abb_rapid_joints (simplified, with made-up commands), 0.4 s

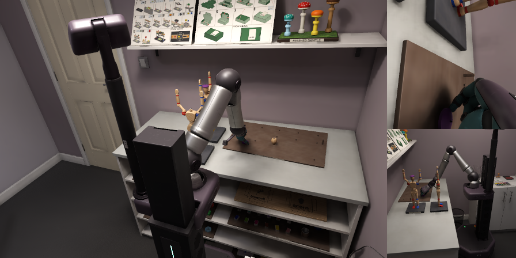R joints 28 44 16 111 -27 -21 -47, 595 -103 26, 39 -42 -82, 73 68 0, 21, tips 14 22 124, 15 72 125, 6 43 69, -10 41 61, -21 40 55. Torso joints 644. Base. Camera -644 -398 859, 77 39 -50, 39 -91 -10
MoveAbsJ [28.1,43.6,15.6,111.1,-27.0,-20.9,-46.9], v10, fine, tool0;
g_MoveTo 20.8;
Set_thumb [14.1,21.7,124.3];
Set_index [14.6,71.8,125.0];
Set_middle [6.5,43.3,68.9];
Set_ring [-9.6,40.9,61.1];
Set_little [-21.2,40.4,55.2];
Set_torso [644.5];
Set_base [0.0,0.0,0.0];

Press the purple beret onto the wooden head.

MoveAbsJ [49.9,47.3,37.5,103.3,-46.9,-3.0,-42.5], v300, fine, tool0;
g_MoveTo 5.9;
Set_thumb [14.5,26.6,123.6];
Set_index [15.1,67.2,124.4];
Set_middle [6.4,43.3,68.8];
Set_ring [-9.7,41.0,61.6];
Set_little [-21.0,40.4,55.1];
Set_base [-0.1,0.1,0.0];
